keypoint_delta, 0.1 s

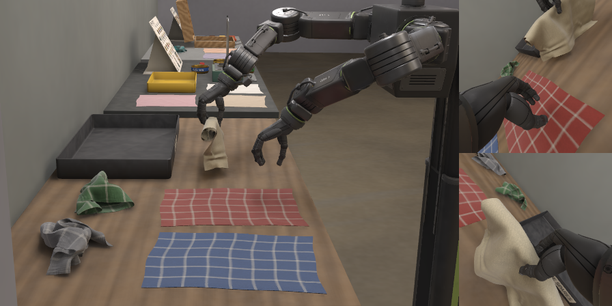R -50 430 1836, -2 100 0, -96 -2 -27, 21, tips 20 17 106, 17 52 107, 1 49 107, -11 46 102, -23 40 92. L 112 469 1586, 0 100 0, 97 0 -23, 30, tips 13 -18 105, 17 -61 105, 3 -60 105, -11 -61 102, -23 -62 91. Base. Camera 570, 0 27 96, 100 -1 0

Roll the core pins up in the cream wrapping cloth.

R509506500485499496514500504t497541484i499476490m503487494r501498499l500500500 L500500500496500501505500499t500500500i500500500m500500500r500500500l500501500 B500500500
